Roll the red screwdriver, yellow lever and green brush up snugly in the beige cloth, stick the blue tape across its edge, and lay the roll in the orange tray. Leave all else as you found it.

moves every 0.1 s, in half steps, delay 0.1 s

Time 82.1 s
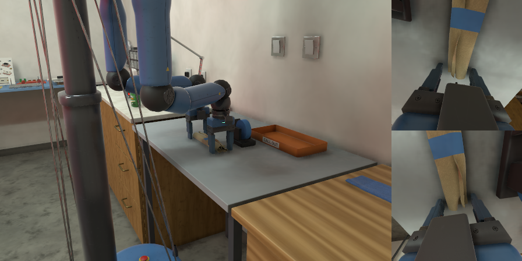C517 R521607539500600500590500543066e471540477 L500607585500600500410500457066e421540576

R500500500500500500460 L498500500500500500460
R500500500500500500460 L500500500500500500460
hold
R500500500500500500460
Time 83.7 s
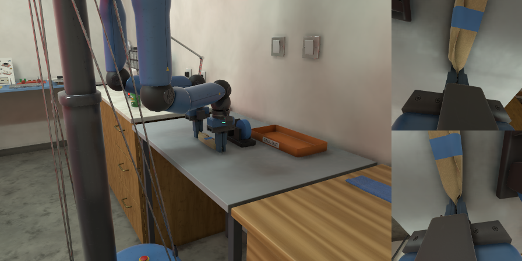C517 R521607539500600500590500543007e471540477 L500607585500600500410500457007e420540576

hold
hold
hold
hold
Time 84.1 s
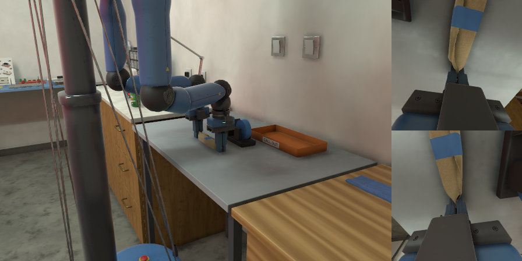C517 R521607539500600500590500543007e471540477 L500607585501600500410500457007e420540576

hold
R500486500 L498486500
R500470500 L498470500502500500500
R500454500502500494500 L500456500504500496500
R500442498506500490500 L500444500506500490500
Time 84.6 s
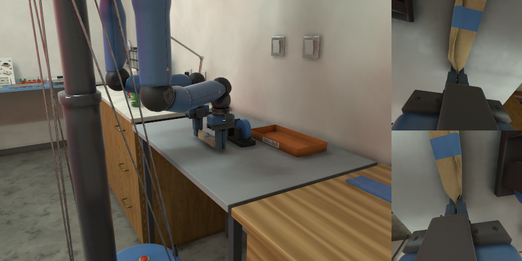C517 R521604539500600500590500543007e471540477 L500604585501600500410501457007e420540576

R500432498506500488500 L498432500506500488500
R500426498506500488500 L498424500506500488500
R500424500506500488500 L500422500506500488500
R504426500506500488500 L504424500506500488500
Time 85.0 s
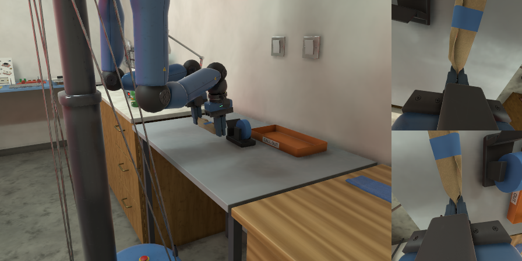C517 R521587539510599505590489543007e468540472 L499587585511599505410512458007e414540576

R526436499506500488500 L526436501506500488500
R552450498506500488500 L552452500506498490500
R580472498504500488500 L578472498506498490500
R600492497504500488500 L598492497506500488500
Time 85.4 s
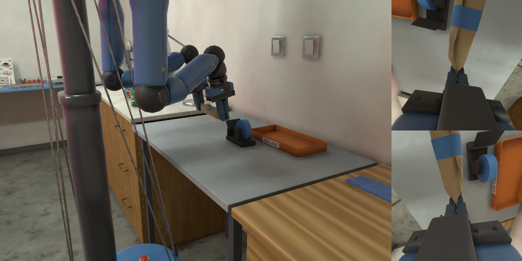C517 R529574539519598510588479542007e470540476 L507574585519598509412521458007e422540577

R608500497 L606500499504500492500
R608500497 L604500499
R606500497500498498500 L604498499
R604498497 L604500499
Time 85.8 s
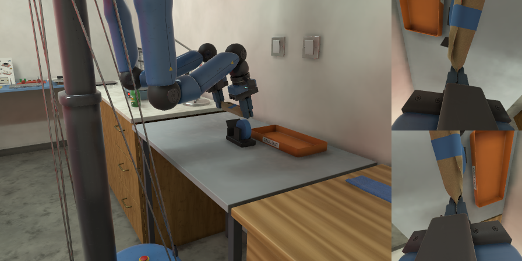C517 R553574538523597511587475542007e481540485 L530574584523597511413526458007e443539577

R604498497 L604500497
R604500497 L604498497
R606500497 L604498499500498498500
R606498497 L604500499
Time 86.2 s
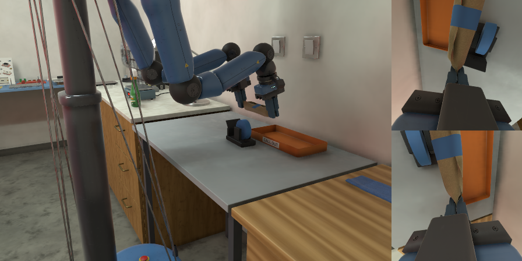C517 R576574537523597511587475543007e498536493 L554573583523597511413526458007e464532577

R604502497 L602506497
R596514499 L596516497
R566548500500498498500 L566548500
R534576499 L534576501
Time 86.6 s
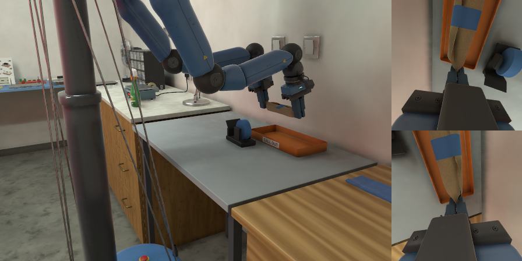C517 R598577536523597511587475543007e513530498 L576576582523597511413526457007e483521576

R510574500 L510576502
R500554500 L498556502
R496530500 L494532502502498500500
hold
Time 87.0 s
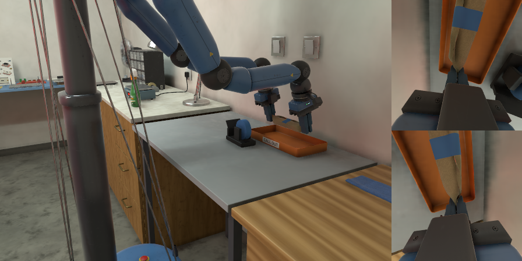C517 R601591536523597511586475543007e514529498 L578591582524597511414526457007e486518576

L498502502500500500500
R498502500
hold
L496502502
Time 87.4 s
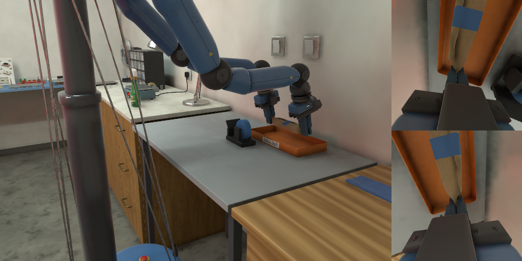C517 R601591536523597511586474543007e514529498 L578591582524596512414526457007e486518576

hold
hold
R496514500 L496514502
R494528498 L494530500
R492538498 L494538500
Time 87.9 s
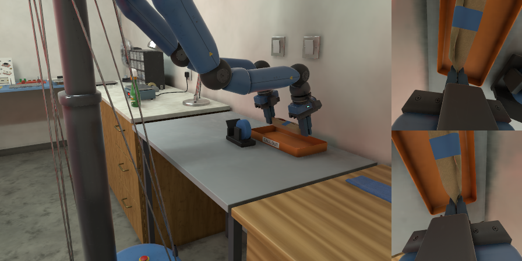C517 R601593536523597511586474543007e514529498 L578593582524596512414526457007e487517576

R494542500 L494542502
R494538500 L494540502
R496532500 L496534502
R496526500 L496528502
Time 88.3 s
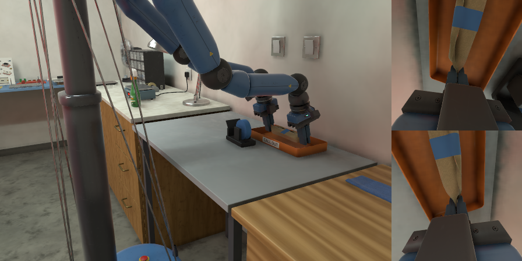C517 R600602536523597511586474543007e515529498 L578601582524596512414526457007e490514576

R496520500500500500517 L496522502500500500517
hold
R498500500500500500539 L496502502500498500539
R498494502 L496496502
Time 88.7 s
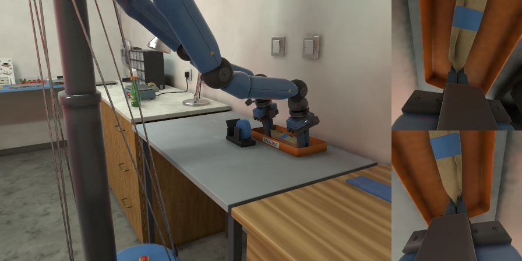C517 R600605536523597511586475543007e516528498 L577605582524596511414526457007e492512576

R498492502 L496494502
hold
hold
hold
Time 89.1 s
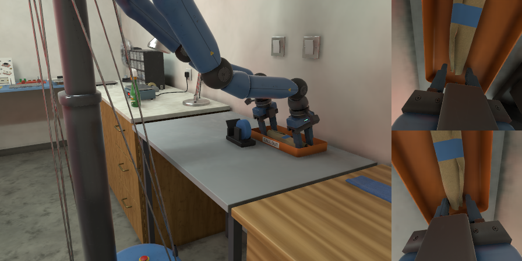C517 R600604536523597511586474543046e515528498 L577604582524596512414526456046e491514576

hold
R498480500 L500482498
R498460500 L500460498
R496444500 L496444500
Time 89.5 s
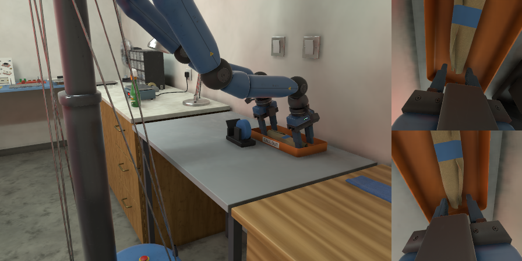C517 R600600536523597511586474543046e514529498 L577600582524596512414526456046e488516576

R492434498 L492434498
R486428496 L486428496
R478424495 L478424493
R468420493 L468420491
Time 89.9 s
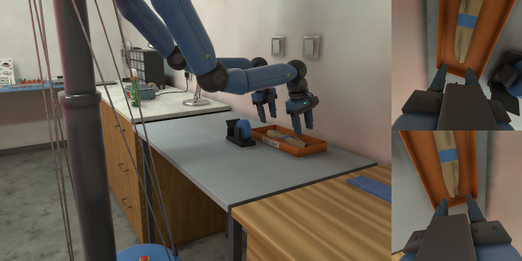C517 R597584535523597511586474543046e510531496 L574584581524596512414527456046e480523576

R464420491 L464420491
R470438493 L470438493
R480460495 L480458495
R490480498 L492480496
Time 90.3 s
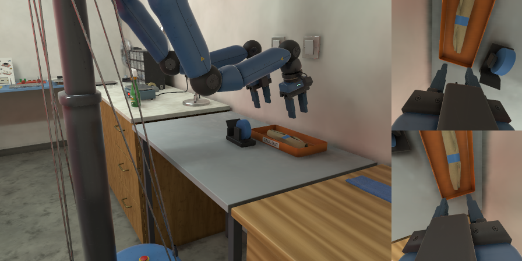C517 R590570534523597511586474543046e506533495 L567570579524596512414527456046e475526575

R498492500 L500494498
L502498500
hold
hold
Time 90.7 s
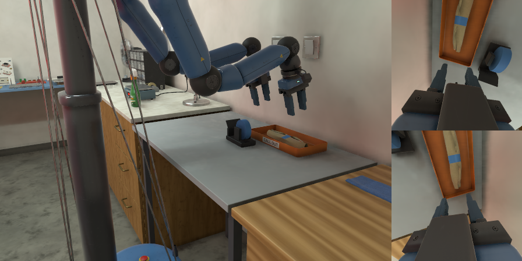C517 R590569534523597511586475543046e506533495 L567569579524596512414526456046e475526575

hold
hold
hold
hold
hold
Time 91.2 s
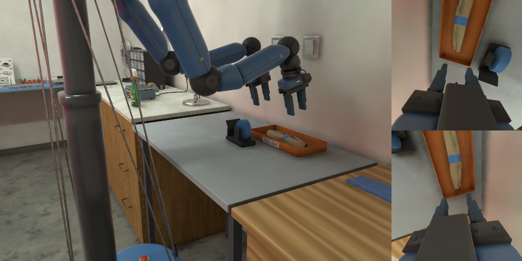C517 R590569534523597511586474543046e506533495 L567569579524596512414526456046e475526575

hold
hold
hold
hold
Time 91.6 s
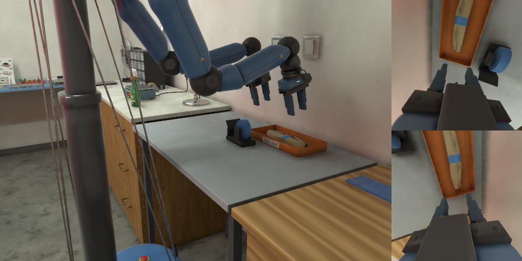C517 R590569534523597511586475543046e506533495 L567569579524596512414526456046e475526575

hold
hold
hold
hold
